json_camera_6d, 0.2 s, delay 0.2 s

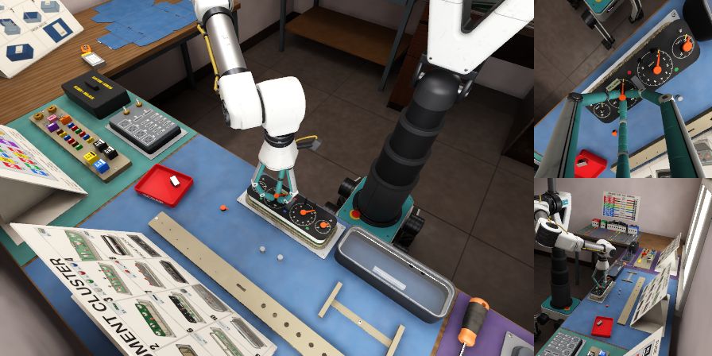R 24 45 763, 0 62 79, -31 75 -59, 9, tips 0 -12 199, 9 5 199, -9 6 199. Base. Camera 684, 0 -62 -79
{"arm": {"position": [0.024, 0.045, 0.763], "rotation": [0.951, 0.244, -0.190, -0.309, 0.748, -0.588], "gripper": 0.009, "thumb": [0.000, -0.012, 0.199], "index": [0.009, 0.005, 0.199], "middle": [-0.009, 0.006, 0.199]}, "base": [0.000, 0.000, 0.000]}

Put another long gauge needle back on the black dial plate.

{"arm": {"position": [0.024, 0.046, 0.763], "rotation": [0.951, 0.245, -0.190, -0.310, 0.747, -0.588], "gripper": 0.012, "thumb": [0.000, -0.014, 0.199], "index": [0.011, 0.006, 0.199], "middle": [-0.009, 0.006, 0.200]}, "base": [0.000, 0.000, 0.000]}
